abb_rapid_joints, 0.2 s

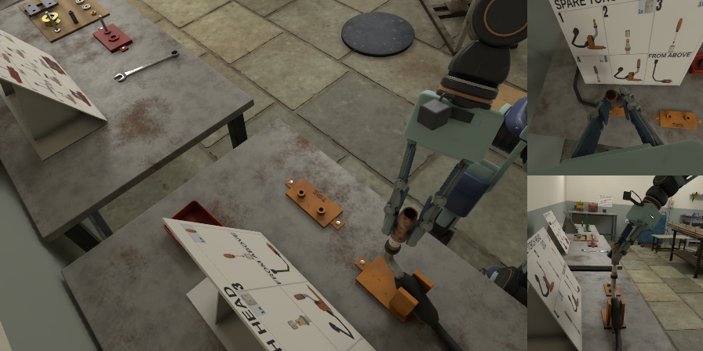R joints 5 11 -29 118 55 36 97, 529 -176 221, 58 10 -80, 16 -99 -1, 24. Torso joints 352. Camera 812 -141 699, -38 -43 -82, -66 75 -8
MoveAbsJ [4.7,11.3,-29.5,118.1,55.3,36.2,97.2], vmax, fine, tool0;
g_MoveTo 23.6;
Set_torso [351.9];

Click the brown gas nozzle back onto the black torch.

MoveAbsJ [5.2,12.0,-29.0,118.7,57.0,35.5,95.2], vmax, fine, tool0;
g_MoveTo 0.5;
